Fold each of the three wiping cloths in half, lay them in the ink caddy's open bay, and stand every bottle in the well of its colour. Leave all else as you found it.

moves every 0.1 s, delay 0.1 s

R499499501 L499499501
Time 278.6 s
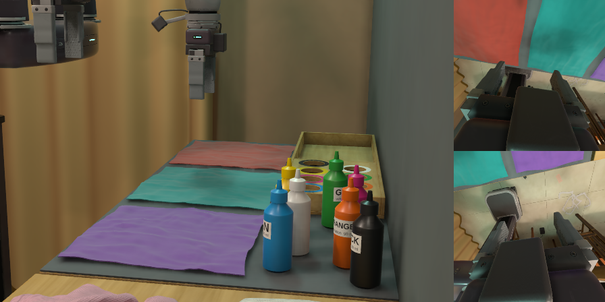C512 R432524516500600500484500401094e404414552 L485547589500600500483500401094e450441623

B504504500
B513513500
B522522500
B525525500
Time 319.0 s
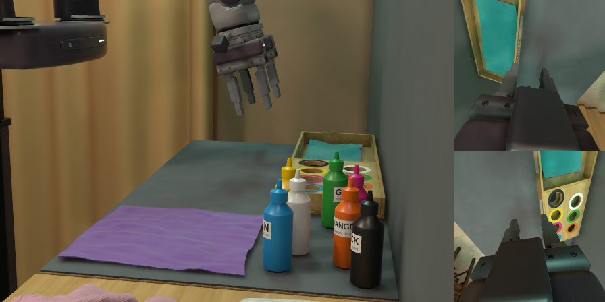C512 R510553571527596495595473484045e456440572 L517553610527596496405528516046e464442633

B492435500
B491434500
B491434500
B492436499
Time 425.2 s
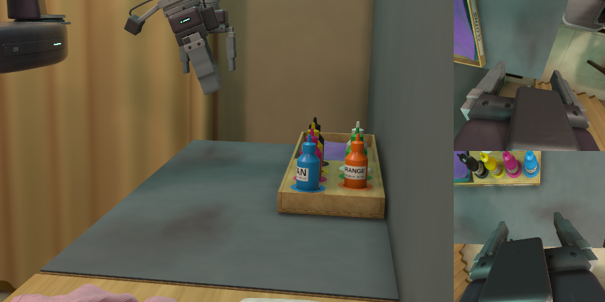C512 R493536527538593501501500400094e418438526 L487539629508600498402508516094e441426624

done
